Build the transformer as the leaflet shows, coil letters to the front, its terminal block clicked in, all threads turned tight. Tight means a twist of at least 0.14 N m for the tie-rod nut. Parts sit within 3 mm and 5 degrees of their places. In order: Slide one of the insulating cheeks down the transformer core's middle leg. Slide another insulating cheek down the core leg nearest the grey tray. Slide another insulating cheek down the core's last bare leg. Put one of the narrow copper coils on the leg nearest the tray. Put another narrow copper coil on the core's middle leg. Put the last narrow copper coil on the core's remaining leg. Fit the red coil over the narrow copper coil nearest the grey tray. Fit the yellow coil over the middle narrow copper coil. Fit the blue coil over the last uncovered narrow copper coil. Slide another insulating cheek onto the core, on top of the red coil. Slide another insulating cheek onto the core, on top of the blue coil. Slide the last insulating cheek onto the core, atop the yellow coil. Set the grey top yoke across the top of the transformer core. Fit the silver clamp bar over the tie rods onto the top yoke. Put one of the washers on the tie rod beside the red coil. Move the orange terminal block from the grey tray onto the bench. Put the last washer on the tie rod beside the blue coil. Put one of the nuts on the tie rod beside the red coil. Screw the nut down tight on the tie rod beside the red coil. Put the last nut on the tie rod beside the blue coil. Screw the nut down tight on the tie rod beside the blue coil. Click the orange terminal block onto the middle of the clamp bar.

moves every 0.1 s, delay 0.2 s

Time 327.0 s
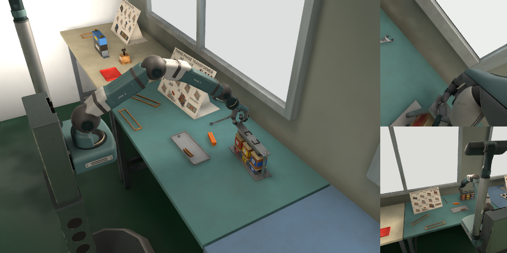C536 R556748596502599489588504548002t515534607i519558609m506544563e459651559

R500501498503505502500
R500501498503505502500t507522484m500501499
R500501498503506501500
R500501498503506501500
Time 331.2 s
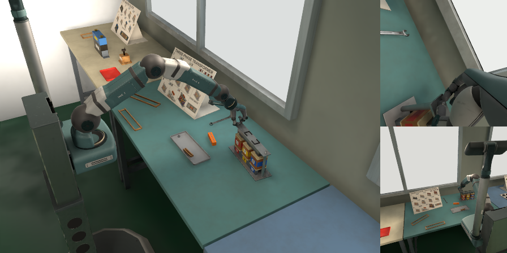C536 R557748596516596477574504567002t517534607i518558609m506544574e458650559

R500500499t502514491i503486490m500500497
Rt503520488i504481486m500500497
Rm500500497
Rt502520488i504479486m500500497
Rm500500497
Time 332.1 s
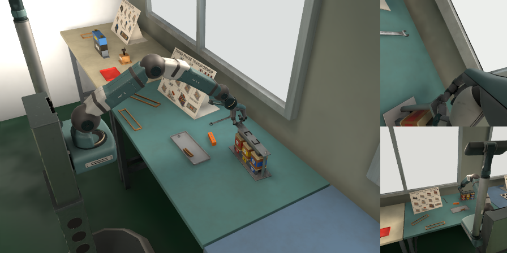C536 R556748596516596477574504567001t517535606i518558609m507544568e458650559

R500501499505509504500
R500501499504506503500
R500501499503505502500t504521486m500501498
R500501499503505502500
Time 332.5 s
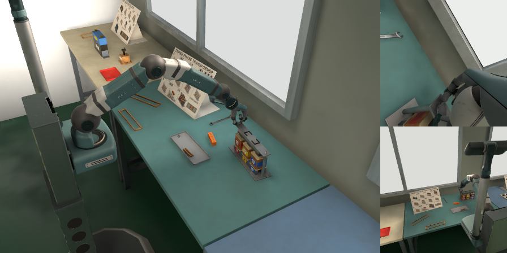C536 R556748596510598481580503559001t517534607i519558609m507544565e459651559

R500501499503505502500
R500501499503505502500
R500501499503505502500
R500501498503505502500
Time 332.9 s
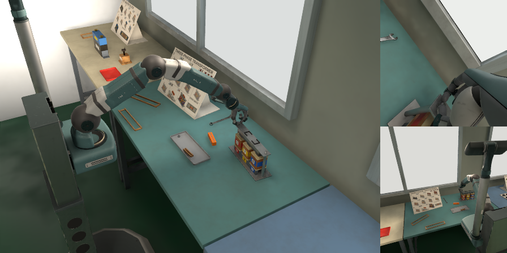C536 R556748596505599485585503553001t516535607i519558609m507545563e459651559

R500501498503505502500
R500501498503505501500
R500501498503505501500
R500501498503505502500
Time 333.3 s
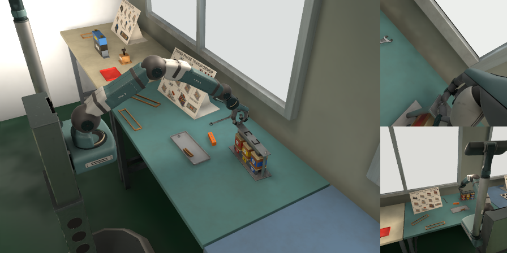C536 R556748596502599489588504547002t515534607i519558609m507545563e459651559

R500501498503505502500
R500501498503505501500
R500501498503505501500
R500501498503505501500
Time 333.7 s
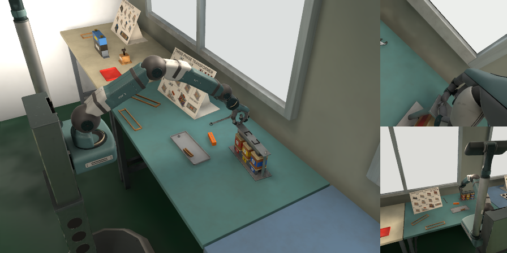C536 R556748596499600493591504541002t515534607i519558609m507545563e459651558

hold
Rt508522485
R500501498500501501500
Rt507517489i503483489
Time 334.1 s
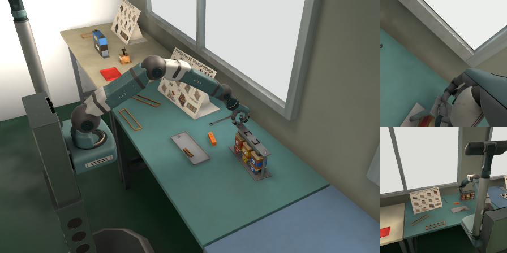C536 R556748597498600497593503536002t514534607i519558609m507545563e459651558

Rt502506497i500494497
Rt500499500i500501500
Rt500496500i500503500
Rt500494500i500505500
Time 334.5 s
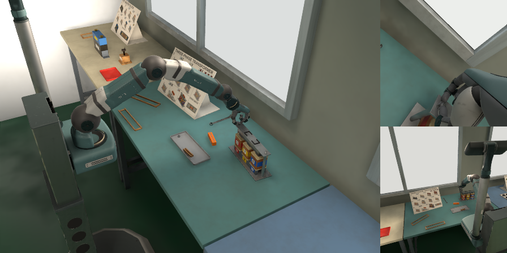C536 R556748597497600497593504536002t514534607i519558609m507545563e459651558

Rt501494501i499508500m500499505
Rt503498499i499505499m500498507
Rt503500499i499502499m500498508
Rm500500506
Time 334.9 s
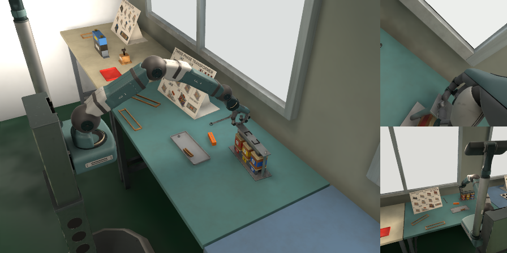C536 R556748596497600497593504535010t514529607i518563609m507544564e459651558

R500500500t501501500m500501504
Rm500501503
hold
hold
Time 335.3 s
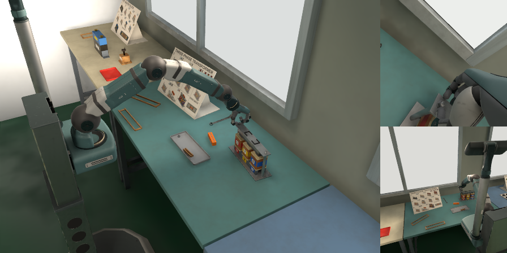C536 R556748596497600497593504535010t517529606i517565608m507543572e459651558

R501500497
R502500494500501500500
R502500495
hold
hold
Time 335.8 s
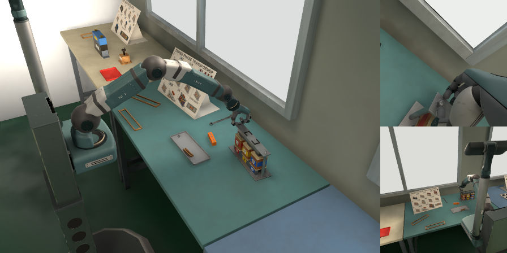C536 R556748595497600497594504535010t517529606i517565608m507543574e459651558

hold
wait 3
R496486501
R491473502500499500500
R481474505
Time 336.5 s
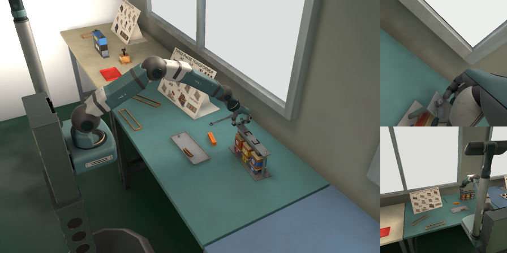C536 R557748594497600497594504535010t517529606i517565608m507543574e460651557

R470485508500498501500t500499500
R460502512500497502500
R451517514501497502500
R447526515501497502500
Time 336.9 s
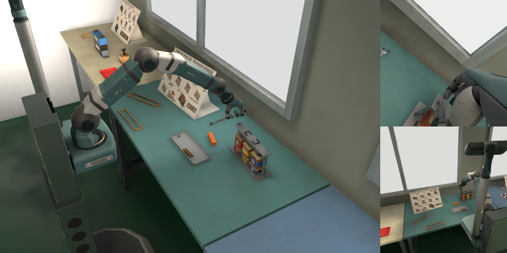C536 R547739597497600497593504537010t517529606i517565608m507543574e453642557

R447529516501496502500
R447531516500495503500
R447531516500495503500
R447530516501495503500
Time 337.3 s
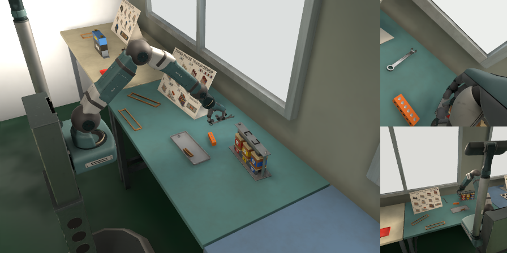C536 R524750603494600498590506542011t517529606i517565608m507543574e446636560

R447530516501494503500
R448529516500494502500
R451528515500494502500
R457526513500494502500
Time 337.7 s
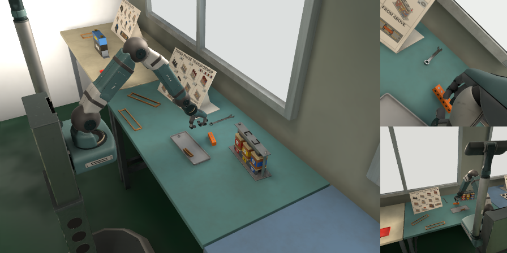C536 R501764609491600498586509550011t517528606i517565608m507543574e442635566

R464524512500495501500
R473520509500496501500
R481516506500497501500
R490509504500498500500
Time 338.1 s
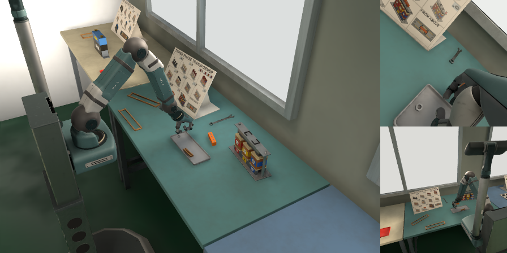C536 R484774614489599498582510557011t517528606i517565608m507543574e441638573

R496503502
hold
hold
hold
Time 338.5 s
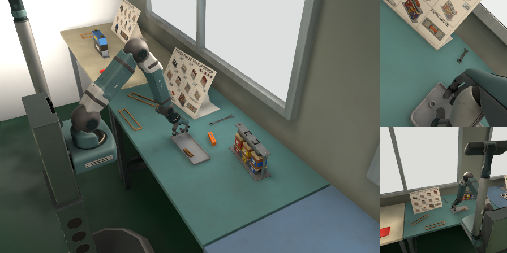C536 R481778615489599497580510559011t517528606i517565608m507543574e441641576

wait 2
R499504502
R498508503
R497509504500499500500
R497509504
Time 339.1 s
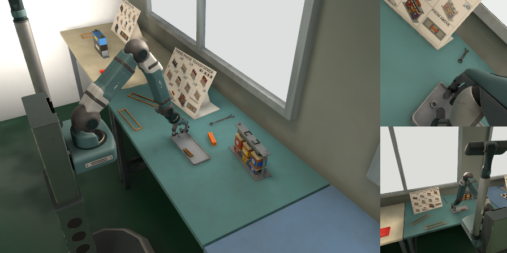C536 R480779616489599497580510559011t517528606i517565608m507543574e441641576

R498509502
R500508500t501505500i501495500
R500505500
Ri501495500
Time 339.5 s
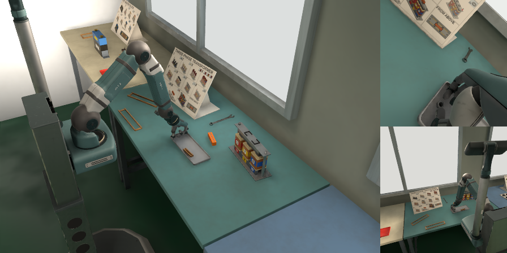C536 R479783617489599497580511560010t517529606i517565608m507543574e442644579

Rt500502500i500495500
Ri500495500
Rt500502500i500495500
Rt500499499i500499499
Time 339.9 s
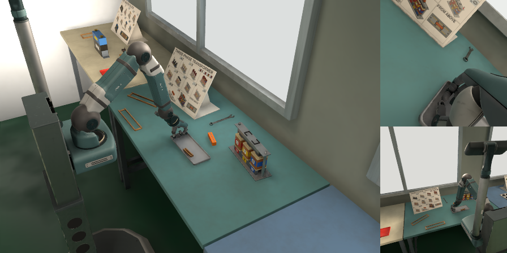C536 R479784617489599497580510560002t518533607i518558608m507543574e443645579

Rt500501498i500498497m500500498
Rt500502498m500500497
Rt501504499i501497499m500500497
Rt500503499m500500497
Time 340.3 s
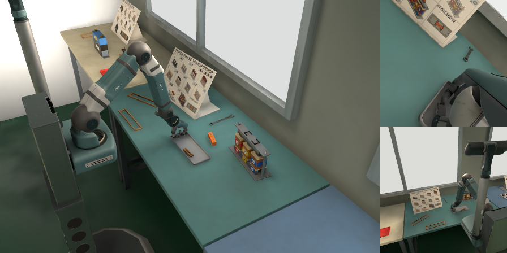C536 R479784617489599497580510560002t518533606i518558607m507544572e443645579

Ri501496499m500500497
Rm500500497
R501498499m500500497
R509488493500503500500
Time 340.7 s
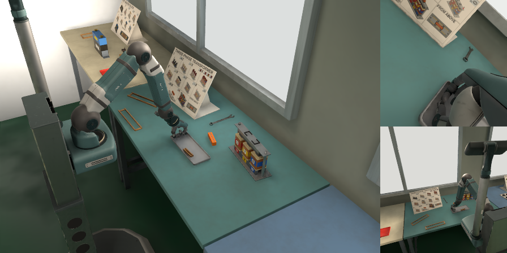C536 R479784617489599497580510560002t518534606i519558608m507544569e443645579

R519477484500506500500m500500497
R532473473500509500500
R543475465500512500500
R549478461500513500500
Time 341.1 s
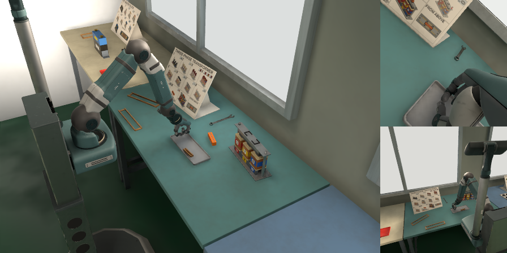C536 R487776611489599499584510553002t518534606i519557608m507544565e443640572

R550478459500513500500
R550478458500513500500
R550478458500512500500
R550479458499511500500
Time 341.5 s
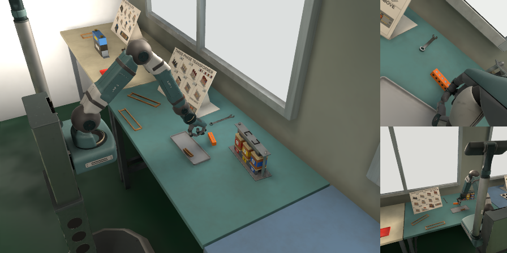C536 R505767597488599501592510537002t518534606i519557608m507544565e445637563

R550479458499510500500
R550479457500510499500
R550479458500510499500
R550479458500509500500
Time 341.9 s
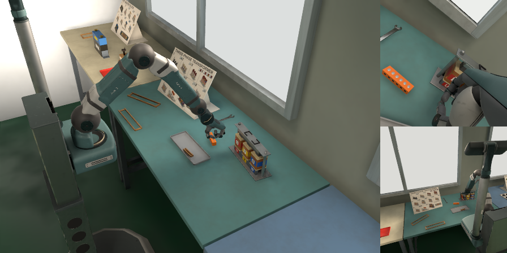C536 R529757577489599503597511520002t518534606i519557608m507544565e450637550

R550479458500509500500
R549480458500508499500
R548480458500508499500
R547483460500507499500
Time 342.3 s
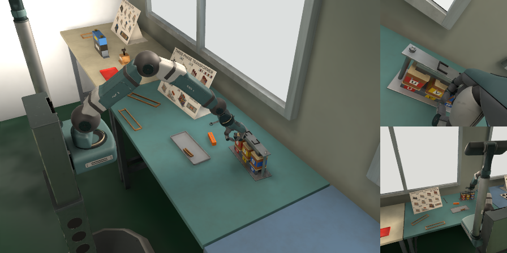C536 R551748560489599504599511506002t518534606i519557608m507544565e457642543

R545487462500506499500
R539493467500505499500
R532497473500504499500
R524502480500503499500
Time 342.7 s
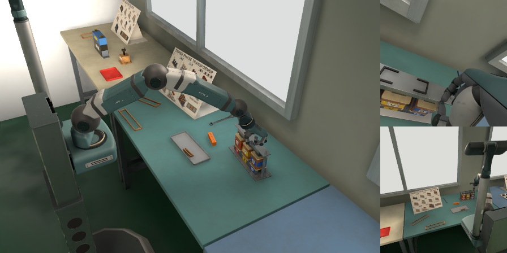C536 R568742546489599505599511497002t518534606i519557608m507544565e463650538

R517505485500502499500
R509504492
R502501497500501500500
hold
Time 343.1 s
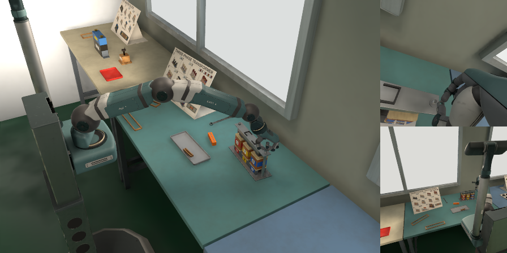C536 R578743538490599505599511493002t518534606i519557608m507544565e469663534

hold
hold
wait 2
R501501504500499500500
R502501507
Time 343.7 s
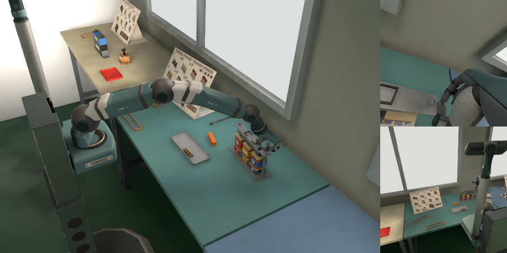C536 R578743538490599506599511493002t518534606i519557608m507544565e469663534

R502502507500499500500
R502502505
hold
R500501501
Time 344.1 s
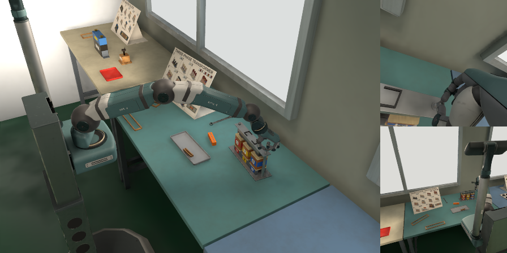C536 R578744540490599505599511494002t518534606i519557608m507544565e470664534

hold
hold
hold
R501501500
R501502500
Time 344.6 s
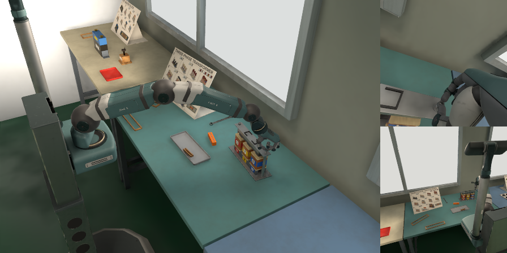C536 R579744541490599505599511494002t518534606i519557608m507544565e470665535

R500503500
R500504500
R500504500
R500503500
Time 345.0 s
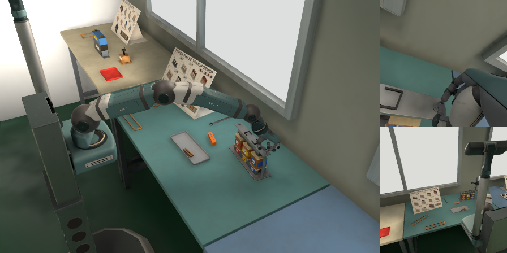C536 R579746541490599505599511494002t518534606i519557608m507544565e470666535

hold
R499501500
hold
hold
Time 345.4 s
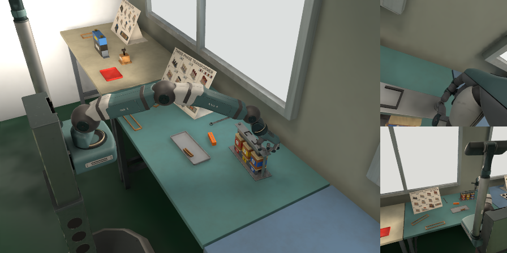C536 R579746541490599505599511494002t518534606i519557608m507544565e470666535

Rt500502499m500501500
Rt500501500i500499500m500501500
Rt500499500i500501500m500499500
Rt500496500i500503500m500499500
R500500500i500504500
Rt500498500
Ri499503500m500500504
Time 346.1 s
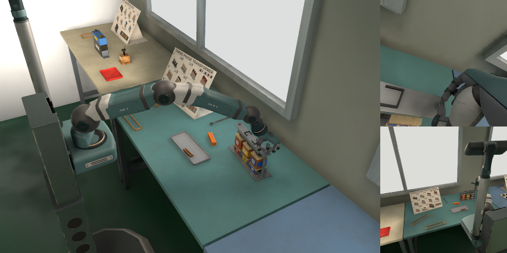C536 R579746541490599505599511494006t518531606i519560608m507543565e470666535

Rm500500506
R500500500500499499500m500500506
R499502499498497496500m500500505
R498503498497496493500
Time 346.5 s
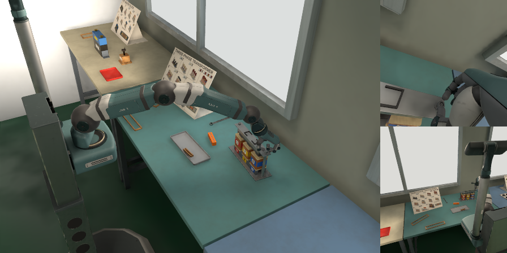C536 R579746541490599505599511494007t518531606i518563608m507543569e470666535

R497503496497496493500m499500502
R498503495497497495500
R499501496498498497500m500500501
hold
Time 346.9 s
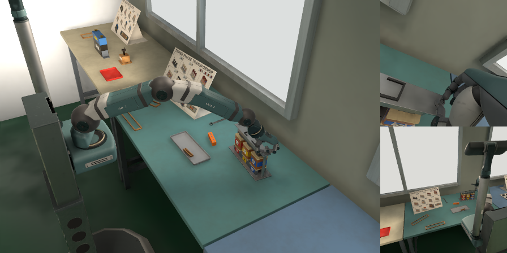C536 R578748539499600501600501500007t518531606i518563608m506543573e468661534

R500500500
hold
hold
R504500501
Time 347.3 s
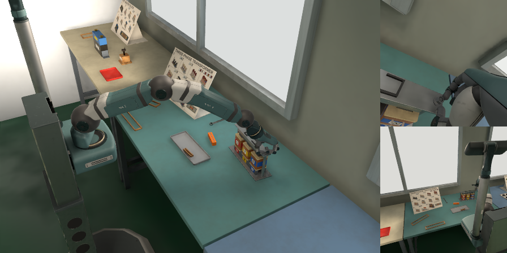C536 R578748539500600500600500501007t518531606i518563608m507543574e468660534

R508500503
R507500505
R503500507501500500500
R502500508
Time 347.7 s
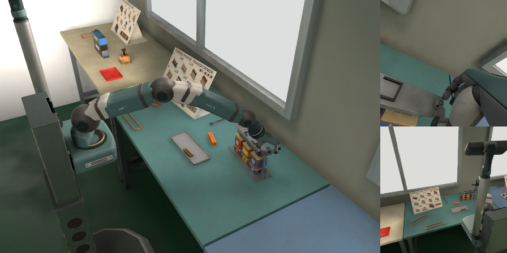C536 R580748539500600500600500501008t517530607i518563608m507543574e469663534

R501501508t501502499
R497500505
R493500502
R490499500
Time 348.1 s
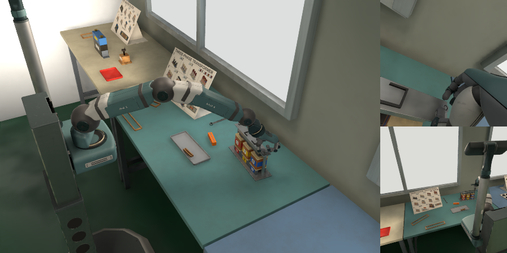C536 R580748543500600501600500501008t517530607i518563608m507543574e469663536

R490499498
R494500496
R498500494i500499499
R499500492
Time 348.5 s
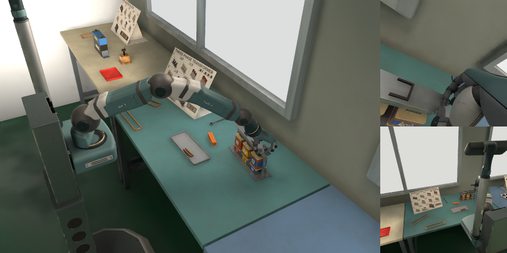C536 R576748543500600501600500501008t518531606i518565609m507543574e467659536

R500500491499500500500
R503501492i500496498
R506501495i500495498
R509500499
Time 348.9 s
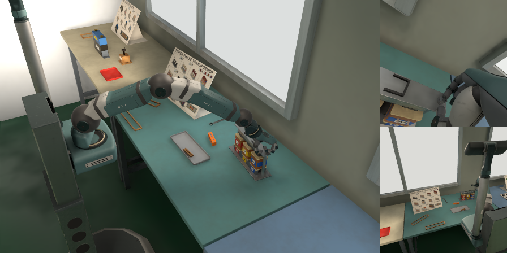C536 R577748540500600500600500501008t518531606i517566609m507543574e467659535

R510499502i500499500
R507500505i500501500
R503500507501500500500i500501501
R501500508
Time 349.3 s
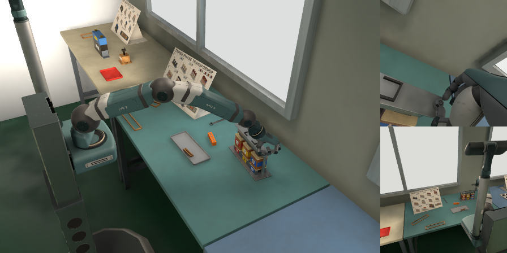C536 R580748539500600500600500501008t516530607i518562607m507543574e469663534

R501500508
R498500506501500499500t503502499
R493500502t502502498
R490500499t501501499
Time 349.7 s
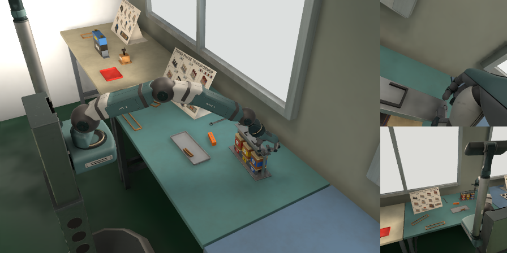C536 R580748543500600501600500501007t518530607i518563608m507543574e469662536

R490500498t499500500
R494500496500500501500
R497500493499500501500
R499500492i500498499
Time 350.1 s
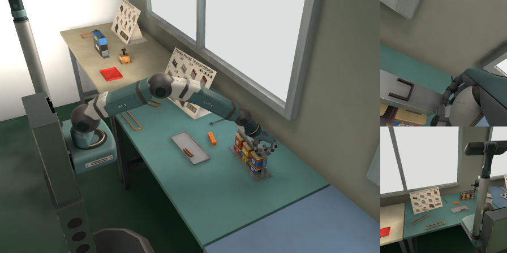C536 R576748542500600501600500501007t518531606i518565609m507543574e467658536

R500500491
R503501492i500496498
R506501496i500495498
R509500500
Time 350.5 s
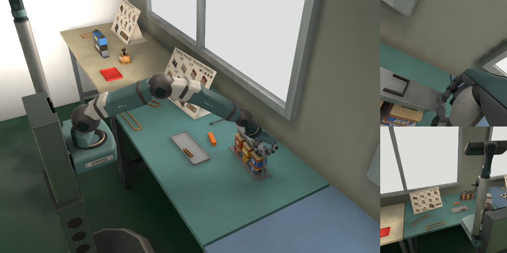C536 R577748540500600500600500501008t518531606i518565609m507543574e467659535

R510499502i500499500
R506500504i500501500
R503500506
R502500508
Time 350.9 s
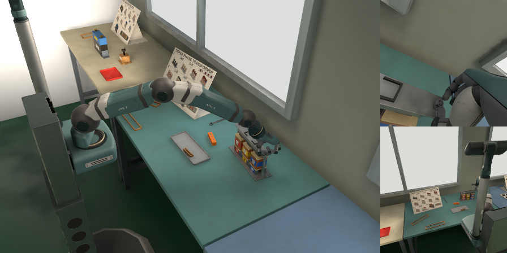C536 R580748540500600500600500501008t516530607i518562607m507543574e469663534

R501500508501500500500t502502499
R498500506
R493501503t502502498
R490500500t501502498
